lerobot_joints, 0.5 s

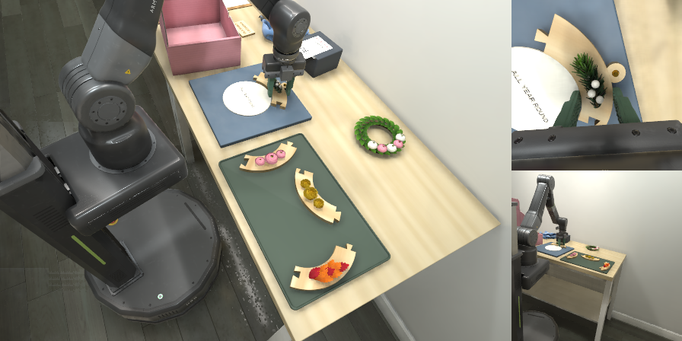R joints 4 42 94 0 44 -64, 522 -94 32, 0 0 -100, 87 -49 0, 45. Torso joints 460. Base. Camera -19 -568 665, 40 39 -83, 77 -64 6
{"j1.pos": 3.6, "j2.pos": 42.4, "j3.pos": 94.0, "j4.pos": 0.1, "j5.pos": 43.5, "j6.pos": -64.4, "grip.pos": 41, "t1.pos": 459.8, "forward.pos": 0.0, "left.pos": 0.0, "turn_left.pos": 0.0}

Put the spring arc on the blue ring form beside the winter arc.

{"j1.pos": 3.6, "j2.pos": 42.4, "j3.pos": 94.0, "j4.pos": 0.1, "j5.pos": 43.4, "j6.pos": -64.4, "grip.pos": 56, "t1.pos": 459.7, "forward.pos": 0.0, "left.pos": -0.2, "turn_left.pos": 0.0}
